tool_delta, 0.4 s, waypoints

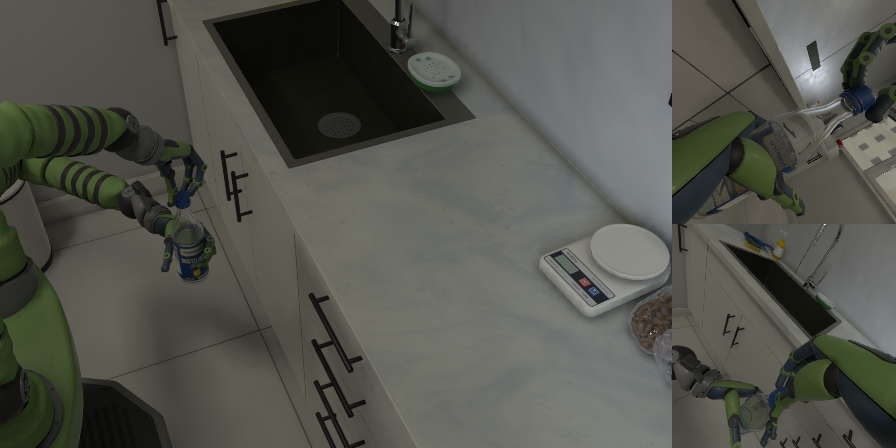R -329 1054 1211, 0 100 -1, 65 0 76, 26, tips 15 24 147, 23 63 143, 5 66 143. L -331 1194 1162, 15 -1 -99, -99 -1 -15, 51, tips 14 -4 149, 22 -79 143, 6 -62 144. Camera 1945, -1 68 73, 100 2 0

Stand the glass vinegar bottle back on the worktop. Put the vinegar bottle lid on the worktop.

R497498500499501445485t500519499i499491497m501490497 L501500499500499501484t501482501i500510499m499507499
